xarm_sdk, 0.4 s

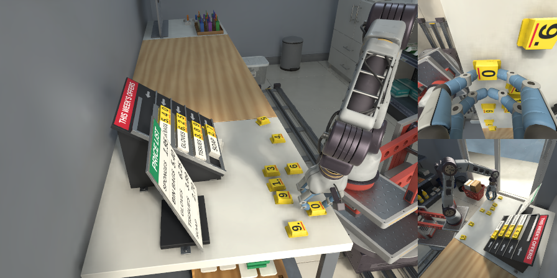R 708 161 29, -13 -31 -94, 92 -38 0, 31, tips 18 -23 146, 18 23 147, -18 7 142, -18 -7 142. Base. Camera 1222 575 629, -38 -75 -55, -88 47 -4
arm.set_servo_cartesian([708.4, 161.3, 29.1, -179.7, 19.9, 67.7])
arm.set_gripper_position(206)
arm.move_thumb(18.3, -23.1, 146.4)
arm.move_index(18.4, 23.5, 146.8)
arm.move_middle(-18.4, 7.0, 141.7)
arm.move_ring(-18.4, -6.6, 141.6)
base.move(0.0, 0.0, 0.0)

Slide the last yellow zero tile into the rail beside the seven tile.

arm.set_servo_cartesian([711.9, 128.8, 64.1, -181.8, 19.7, 67.0])
arm.set_gripper_position(107)
arm.move_thumb(18.3, -10.1, 142.3)
arm.move_index(18.4, 4.4, 140.5)
arm.move_middle(-18.4, 4.7, 140.7)
arm.move_ring(-18.4, -4.2, 140.6)
base.move(-0.1, -0.1, 0.0)
